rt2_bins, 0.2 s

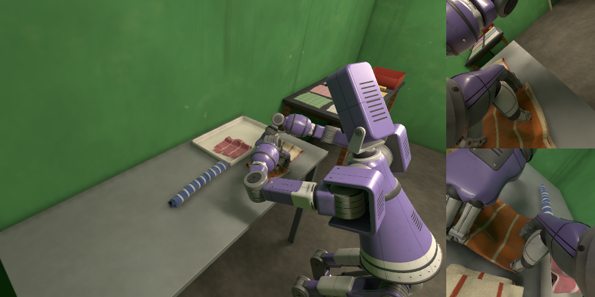R 576 -160 860, 0 0 -100, 12 99 0, 62, tips 15 8 124, 21 85 125, 4 85 125, -13 85 122. L 446 -145 860, 0 0 -100, 12 99 0, 61, tips 15 -9 124, 21 -85 125, 4 -85 125, -13 -86 122. Base. Camera 4 902 1702, 52 -65 -56, -76 -65 5

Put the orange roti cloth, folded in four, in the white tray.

0 128 128 128 128 128 128 91 128 128 128 128 128 128 128 128 128 128 128 128 128 128 128 128 128 128 91 128 128 128 128 128 128 128 128 128 128 128 128 128 128 128
